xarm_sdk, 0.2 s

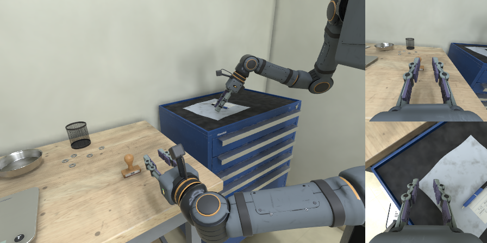R 491 -266 121, 54 7 -84, 14 -99 0, 36. L 628 215 129, 71 -70 0, -70 -71 9, 30. Camera 447 629 416, 22 -90 -38, -97 -22 -5
right.set_servo_cartesian([491.2, -265.6, 121.3, 179.8, -32.9, 8.2])
right.set_gripper_position(288)
left.set_servo_cartesian([627.7, 214.5, 129.3, 90.4, -84.9, 44.8])
left.set_gripper_position(242)

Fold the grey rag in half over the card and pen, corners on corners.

right.set_servo_cartesian([492.0, -256.4, 100.1, 180.1, -33.3, 10.9])
left.set_servo_cartesian([627.7, 215.1, 129.1, 90.2, -84.8, 45.0])
